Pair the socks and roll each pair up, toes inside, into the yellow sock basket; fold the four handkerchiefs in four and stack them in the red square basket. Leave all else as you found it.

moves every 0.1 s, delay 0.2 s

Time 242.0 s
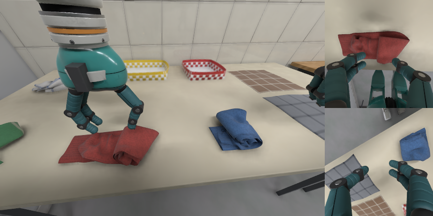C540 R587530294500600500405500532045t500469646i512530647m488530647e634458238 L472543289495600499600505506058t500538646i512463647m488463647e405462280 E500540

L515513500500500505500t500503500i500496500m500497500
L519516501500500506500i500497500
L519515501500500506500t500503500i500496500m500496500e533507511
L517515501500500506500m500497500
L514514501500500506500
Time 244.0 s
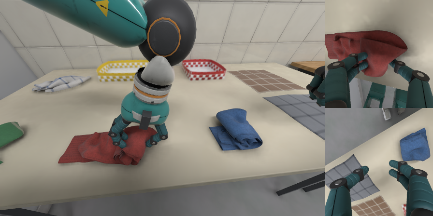C540 R587529294500600500405500532045t500468646i512530647m488530647e634457238 L482561289471596498595529506042t500528644i512469645m488470645e432473288 E500540

L498500500499500504500t500494500i500507500m500508500
L497500500500500504500t500497500
L497500500500500504500t500498501i500504500
L497500500500500504500m500503500
L497500500500500503500t500501502i500501501m500501501
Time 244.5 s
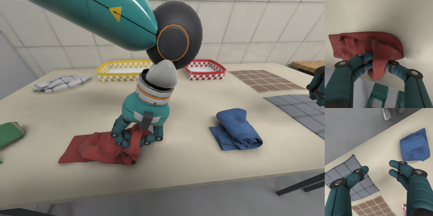C540 R587529294500600500405500532045t500468646i512530647m488530647e634457238 L481561289464593498593536505018t500516642i512481645m488481645e435473288 E500540

L498500500500500502500i500499501m500500501
Lt500501501
hold
Lt500499500i500501500m500502500
Lt500495499i500505499m500505499
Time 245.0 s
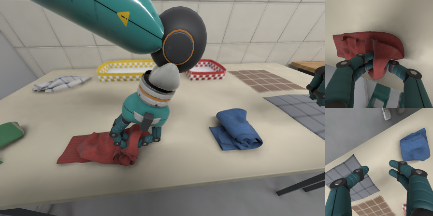C540 R587529294500600500405500532045t500468646i512530647m488530647e634457238 L480561289460592497592540505020t500518644i512481646m488482646e437473288 E500540

Lt500489496i500509497m500509497
Lt500488496i500510497m500510497
Lt500489496i500509497m500510497
hold
Li500509497
Lt500490496m500509497
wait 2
L498496500500500492500
L496491500501500485500
L495489499501500482500
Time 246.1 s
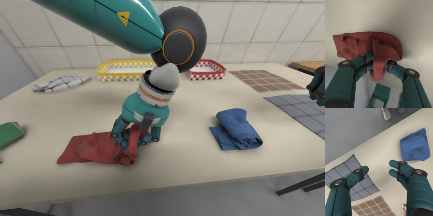C540 R587529294500600500405500532045t500468646i512530647m488530647e634457238 L480561289460592497592540505011t500513643i512485645m488485646e437473288 E500540

L496489499500500481500m500509497
L495490499500500481500
L494490500501500482500i500509498m500509497
L492492499500500482500
L490493500500500482500
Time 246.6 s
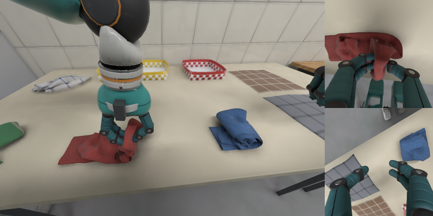C540 R587529294500600500405500532045t500469646i512530647m488530647e634457238 L478556289491600499599509506011t500514644i512486645m488486645e415469284 E500540

L489495500501500482500t500488495i500509497m500509497
L489496500501500482500
L488496499500500482500
L488496499500500482500e466498471
L487498499501500482500
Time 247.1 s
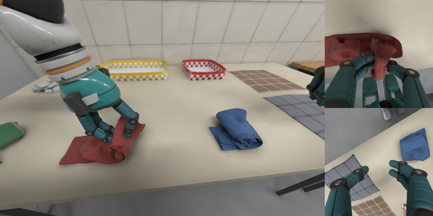C540 R587529294500600500405500532045t500468646i512530647m488530647e634457238 L474552289523597501597477506010t500514644i512487645m488487645e392469272 E500540

L488499499501500482500
L488502499500500483500t500487495
L487505501500500483500
L487508500501500483500
L487509500501500483500m500509497
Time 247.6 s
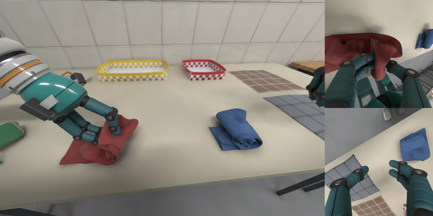C540 R587530294500600500405500532045t500468646i512530647m488530647e634458238 L468551288553585502585447505010t500514644i512487645m488488645e376470257 E500540

L487509500501500484500i500509497
L487509500501500484500
L488509500501500483500
L490509500501500484500t500486494
L492507500501500489500
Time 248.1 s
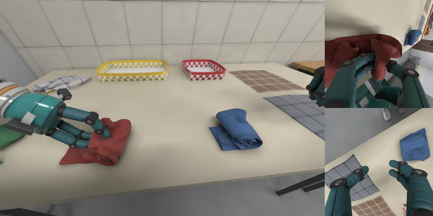C540 R587530294500600500405500532045t500468646i512530647m488530647e634458238 L461555288575566504565425504010t500515645i512488645m488488645e369480243 E500540

L494505500
L495504500
L496504499
L497503499
hold
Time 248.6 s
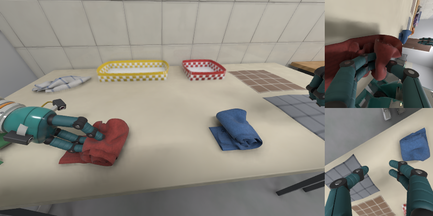C540 R587530294500600500405500532045t500468646i512530647m488530647e634458238 L457558288585553504553415504010t500515645i512488645m488488645e368490235 E500540

hold
hold
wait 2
L499500500500500504500
L499499500500500508500
L498499501500500510500
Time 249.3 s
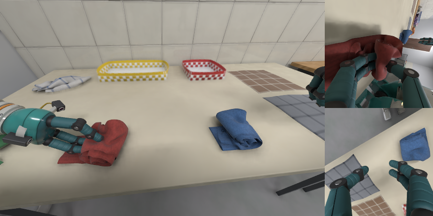C540 R587530294500600500405500532045t500469646i512530647m488530647e634458238 L456559288584554504553416504009t500515645i512489645m488489645e368490235 E500540

L499499500500500510500
L499499500500500510500t500489495i500506498m500506498
L498499500499500509500t500497498i500499500m500499500e502481513
L498499500499500509500t500502500i500496501m500496501
L499499500500500510500t500505500i500494501m500494501
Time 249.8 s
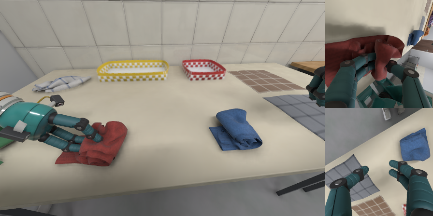C540 R587530294500600500405500532045t500469646i512530647m488530647e634458238 L455559288573568504568427504010t500515645i512488645m488488645e368482240 E500540

L499499500500500509500t500505501i500494501m500494501
L498500499499501508500t500506501i500493501m500494501
L498500499499501508500i500496500m500496500
L498500500499500509500t500504500i500497500m500497500
L498500500500500510500t500501500
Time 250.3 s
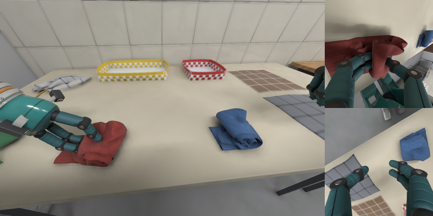C540 R587529294500600500405500532045t500468646i512530647m488530647e634457238 L454559287562579503579438504025t500522646i512479647m488480647e369473246 E500540

L497499500500500511500t500502500i500498500m500497500
L497499500499500512500i500498500m500498500
L497500500499500512500t500503500i500497500m500497500
L497500500500500511500i500497500
L497500500500500510500t500503500i500497500m500497500
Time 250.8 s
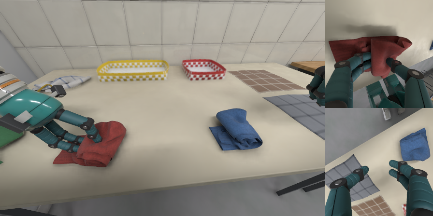C540 R587529294500600500405500532045t500469646i512530647m488530647e634457238 L452559287545589502589455505032t500525646i512477647m488476647e372469251 E500540

L498499499499500508500i500497500m500497500
L499499499499500507500t500503500i500497500m500497500
L501493500500500508500t500505500i500494500m500494500
L502486500500500509500t500503500i500497500m500497500
L504480501499500511500t500507500i500492500m500492500
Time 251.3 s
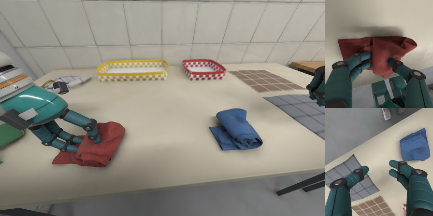C540 R587529294500600500405500532045t500469646i512530647m488530647e634457238 L451558287530595501595470506040t500529646i512473647m488473647e375467255 E500540

L505477500499501513500t500503500i500497500m500497500
L505475500499501513500t500508500i500491500m500491500
L504476500500500513500t500503500i500497500m500497500e519483518
L503479500500500512500t500509500i500491500m500491500
L503483500499500510500
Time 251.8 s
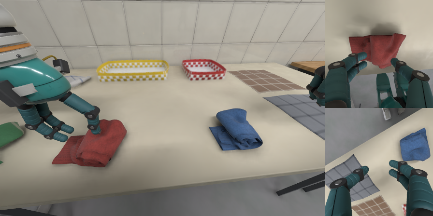C540 R587529294500600500405500532045t500469646i512530647m488530647e634457238 L452547287509600500599491506056t500537646i512464647m488464647e381462263 E500540

L502491500499500506500
L501496500
hold
L500500500
Li500499500m500499500
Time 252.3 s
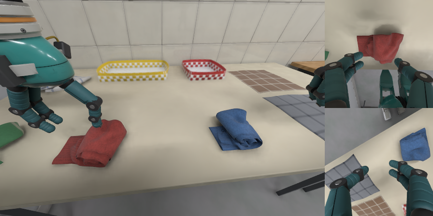C540 R587530294500600500405500532045t500468646i512530647m488530647e634458238 L453541287497600500600503506070t500544646i512457647m488457647e388457268 E500540

L505505500500500501500
L511511500500500503500t500501500i500498500m500498500
L514514501500500505500
L515514501500500505500t500502500
L514514501500500505500
L513515500500500505500
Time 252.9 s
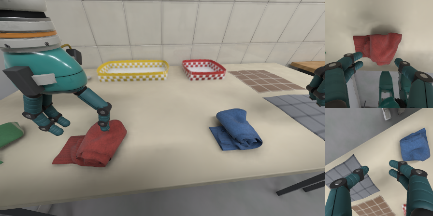C540 R587530294500600500405500532045t500469646i512530647m488530647e634458238 L457545288494600499600506506072t500545646i512456647m488456647e393460273 E500540

L510515500500500505500
L507515500500500505500i500499500m500499500
L504515500500500504500
L502516500500500504500
L501516500500500504500
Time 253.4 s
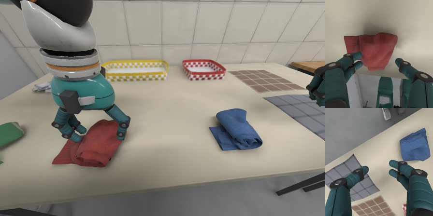C540 R587530294500600500405500532045t500469646i512530647m488530647e634458238 L463552288484599499599516505074t500546646i512455647m488455647e404466280 E500540

L501516500500500504500t500499500i500501500m500501500
L500511500500500504500t500498500i500502500m500502500
L499504500500500504500t500500499i500501500m500501500
L498500500500500504500t500499500i500501500
L497500500500500503500t500494500i500505500m500505500
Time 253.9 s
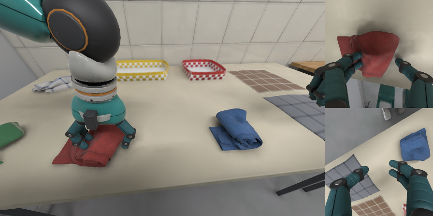C540 R587530294500600500405500532045t500468646i512530647m488530647e634458238 L463560288477597498597523505073t500545646i512455647m488455647e410471282 E500540

L497500500500500503500t500495500
L497500500500500504500t500496500i500505500m500505500
L498500500500500504500t500495500i500505500m500505500
L498501500500500503500t500498500i500501500m500501500
L497501500500500503500t500492499i500506499m500506499
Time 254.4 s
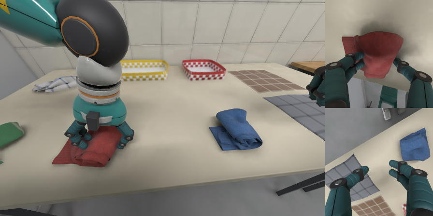C540 R587530294500600500405500532045t500468646i512530647m488530647e634458238 L461560288470595498595530505064t500541646i512460647m488460647e413471283 E500540

L496500500500500504500t500486497i500511498m500511498
L497500500499500504500t500483496i500513498m500513498
L498500500499500504500t500485496i500513498m500513498
L498501500500500503500t500489498i500511499m500511499
L497500500500500503500t500491499i500510499m500510499
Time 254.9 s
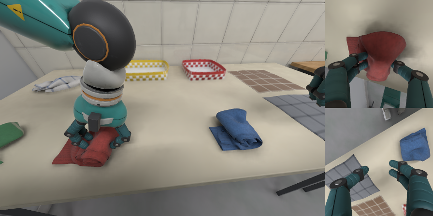C540 R587530294500600500405500532045t500468646i512530647m488530647e634458238 L460560288464593498593536505040t500527644i512470645m488470645e415471284 E500540

L497500500500500504500t500493499i500508499m500508499
L497500500500500504500t500495500
Lt500499501i500503500m500503500
Lt500501502i500501501m500501501
hold
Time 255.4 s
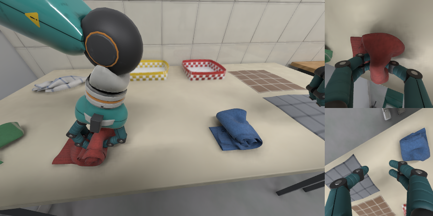C540 R587530294500600500405500532045t500469646i512530647m488530647e634458238 L458560288458591497591542505017t500515642i512482644m488481644e418472285 E500540

Lt500495499i500505499m500505499
Lt500489496i500509497m500510497
Lt500489496i500509497
Lt500490497i500509498m500509498
Lt500491497
Li500509498m500509498
Lt500490496i500510497m500510497
hold
L499498500500500496500
L498496500500500492500
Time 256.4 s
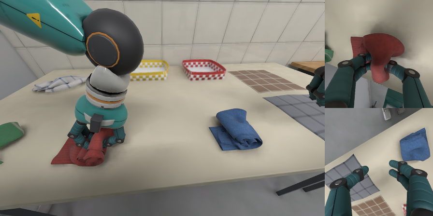C540 R587530294500600500405500532045t500469646i512530647m488530647e634458238 L458560288458591497590542505012t500513643i512484646m488484646e418472285 E500540

L497495500501500490500e478490493
L497495500501500490500
L498495500500500490500t500489496
L498496499500500490500
L497495500500500490500m500509497
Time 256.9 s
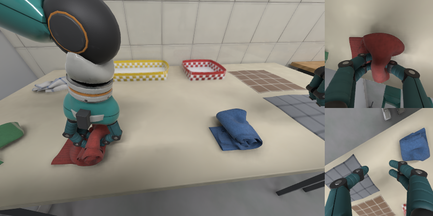C540 R587529294500600500405500532045t500469646i512530647m488530647e634458238 L457558288470595499595530506012t500514643i512485645m488485646e410468282 E500540

L497495500500500490500i500510497
L497495500500500490500m500510497
L497496500501500490500
L497496500501500490500t500488495
L496496499500500489500
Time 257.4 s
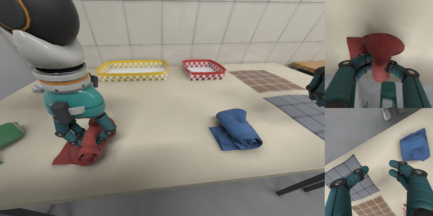C540 R587530294500600500405500532045t500469646i512530647m488530647e634458238 L457556288488599499599512506011t500514644i512485646m488485646e398466276 E500540

L494495499500500486500
L491495500500500484500
L489496499500500482500
L489497499500500482500
L488497500501500482500
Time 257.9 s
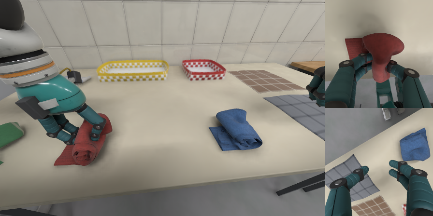C540 R587530294500600500405500532045t500468646i512530647m488530647e634458238 L454554287511599500599489506011t500514644i512486646m488486646e384465266 E500540

L488497500501500482500
L488498500501500482500
L488500500501500482500t500487495
L488502500501500483500i500509497
L488505500501500483500
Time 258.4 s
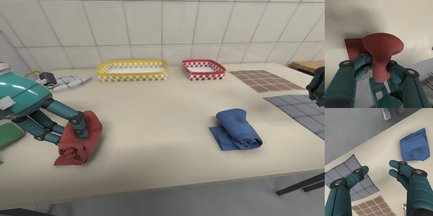C540 R587530294500600500405500532045t500469646i512530647m488530647e634458238 L449552287542591502590458505011t500514644i512486646m488486646e371464249 E500540

L488507500501500483500i500510497m500510497
L488508500501500483500e493515484
L488508500501500483500
L489508500501500483500t500486494
L490507499501500483500
